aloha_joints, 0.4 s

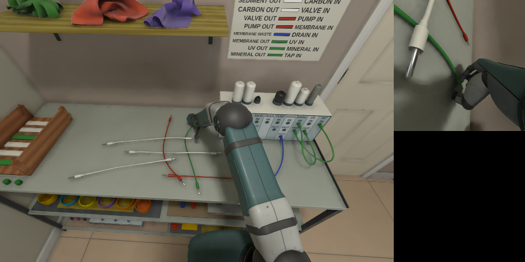R joints -17 61 78 -8 -46, 760 199 800, 44 -32 -84, 61 79 2, 1, tips 18 37 105, 19 61 107, 6 44 63. Torso joints 609. Base. Head 2 48. Camera 18 176 1559, 67 2 -74, 4 -100 0
[-0.296, 1.062, 1.367, -0.140, -0.808, 0.01, 0.018, 0.037, 0.105, 0.019, 0.061, 0.107, 0.006, 0.044, 0.063, 0.609, 0.000, 0.000, 0.000, 0.036, 0.839]

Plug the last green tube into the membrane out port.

[-0.297, 0.910, 1.482, -0.102, -1.020, 0.00, 0.021, 0.057, 0.093, 0.022, 0.042, 0.095, 0.006, 0.045, 0.063, 0.609, 0.000, 0.000, 0.000, 0.035, 0.839]
